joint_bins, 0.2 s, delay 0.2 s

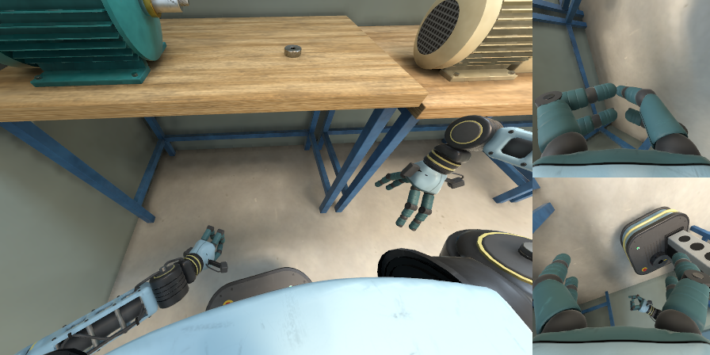R joints 61 115 -77 120 113 -80 -155, 252 -421 611, -16 32 -93, -90 35 27, 112, tips 19 -73 127, 19 73 127, -19 73 127, -19 -73 127. L joints 2 57 -64 127 -11 -39 57, 332 93 431, 57 -44 -70, -61 34 -71, 0, tips 1 0 132, 19 -13 105, -19 -13 105, -19 13 105. Torso joints 371. Base. Head -14 55. Camera 121 -18 1061, 56 -14 -82, -25 -97 0

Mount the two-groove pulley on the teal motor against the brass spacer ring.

128 128 128 128 128 128 128 255 128 128 128 128 128 128 128 128 128 128 128 128 133 107 90 132 142 77 173 0 128 128 128 128 128 128 128 128 128 128 128 128 128 128 128 128 128 128
